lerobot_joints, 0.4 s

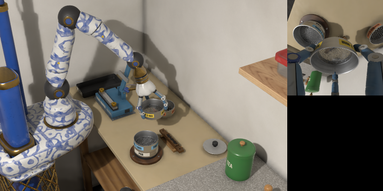R joints 19 10 -20 125 -3 29 -41, 384 -272 186, 18 -25 -95, 98 12 16, 105, tips 0 -62 147, 53 29 147, -51 30 147. Torso joints 586. Base. Camera -648 -1474 1333, 52 64 -56, 77 -64 -1
{"j1.pos": 18.8, "j2.pos": 9.7, "j3.pos": -19.8, "j4.pos": 124.8, "j5.pos": -3.0, "j6.pos": 28.8, "j7.pos": -40.9, "grip.pos": 74, "thumb_x.pos": 0.0, "thumb_y.pos": -61.9, "thumb_z.pos": 146.8, "index_x.pos": 52.5, "index_y.pos": 28.8, "index_z.pos": 146.7, "middle_x.pos": -51.1, "middle_y.pos": 29.6, "middle_z.pos": 146.9, "t1.pos": 586.1, "forward.pos": 0.0, "left.pos": 0.0, "turn_left.pos": 0.0}

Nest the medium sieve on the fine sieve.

{"j1.pos": 32.5, "j2.pos": 9.5, "j3.pos": -19.6, "j4.pos": 130.5, "j5.pos": 6.6, "j6.pos": 22.7, "j7.pos": -62.8, "grip.pos": 63, "thumb_x.pos": 0.0, "thumb_y.pos": -27.0, "thumb_z.pos": 142.7, "index_x.pos": 8.2, "index_y.pos": 4.1, "index_z.pos": 135.8, "middle_x.pos": -9.1, "middle_y.pos": 6.6, "middle_z.pos": 137.0, "t1.pos": 586.2, "forward.pos": 0.0, "left.pos": 0.1, "turn_left.pos": 0.0}
